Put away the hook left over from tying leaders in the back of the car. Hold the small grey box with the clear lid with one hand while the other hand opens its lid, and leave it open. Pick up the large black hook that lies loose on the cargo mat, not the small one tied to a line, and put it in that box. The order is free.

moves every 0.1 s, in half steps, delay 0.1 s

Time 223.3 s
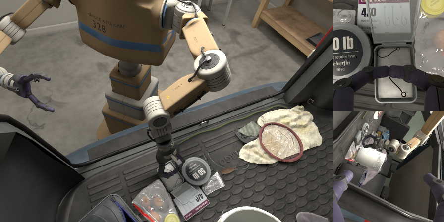C554 R401645366595500467514409538112t500435646i500564647e339636447 L518690308527588462417501445000t500507630i500495631e538597354

L500516502
hold
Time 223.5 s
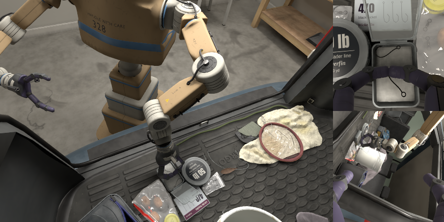C554 R401645366595500467514409538112t500435646i500564647e339636447 L518693308527588461417501445000t500507630i500495631e538599354

hold
hold
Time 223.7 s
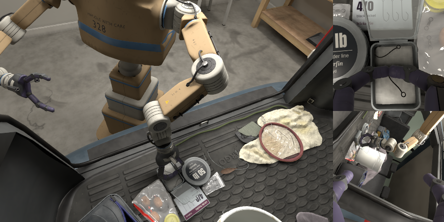C554 R401645366595500467514409538112t500435646i500564647e339636447 L518694308526588461417501445000t500507630i500495631e538599354

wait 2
L503496503
hold
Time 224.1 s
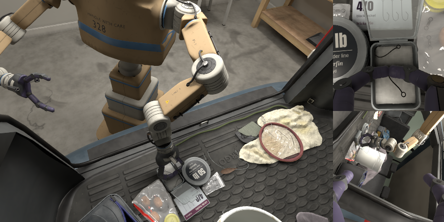C554 R401645366595500467514409538112t500435646i500564647e339636447 L518694308526588461417501445000t500507630i500495631e538599354

L502498502
hold
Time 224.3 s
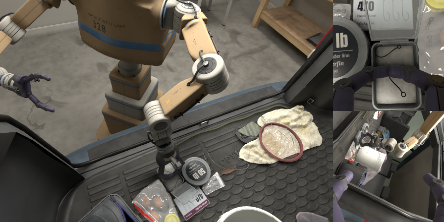C554 R401645366595500467514409538112t500435646i500564647e339636447 L518694308526588461416501445000t500507630i500495631e538599354

hold
Li500503497
Lt500499499i500501499
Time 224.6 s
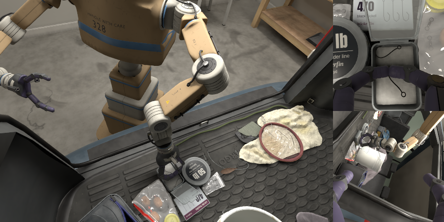C554 R401645366595500467514409538112t500435646i500564647e339636447 L518694308526588461417501445000t500507630i500495631e538599354

Lt500506500i500493500
Lt500509500i500490500
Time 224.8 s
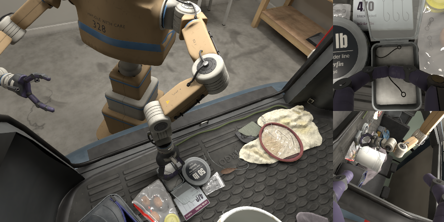C554 R401645366595500467514409538112t500435646i500564647e339636447 L518694308526588461417501445000t500507630i500494631e538599354

Lt500508501
Lt500505500
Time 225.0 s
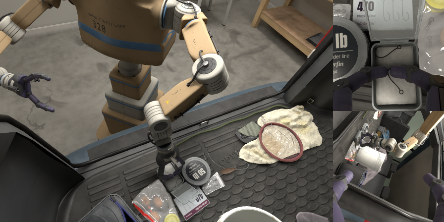C554 R401645366595500467514409538112t500435646i500564647e339636447 L518694308526588461417501445005t500512630i500490631e538599354

Li500497500
hold
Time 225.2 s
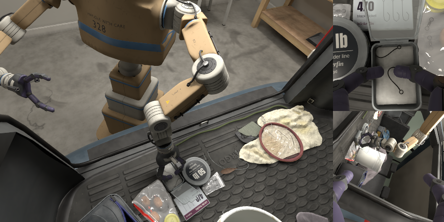C554 R401645366595500467514409538112t500435646i500564647e339636447 L518694308526588461417501445014t500516630i500486630e538599354

Li500498500
hold
Li500498501
hold
Li500499501
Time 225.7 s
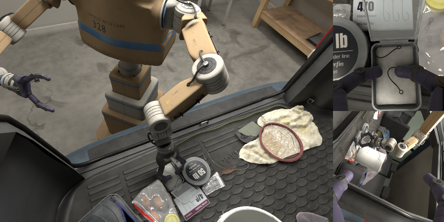C554 R401645366595500467514409538112t500435646i500564647e339636447 L518694308526588461417501445017t500517630i500484630e538599354

L500494502t500506500i500492501
L500478502t500517502i500479501
L501460504i500480501
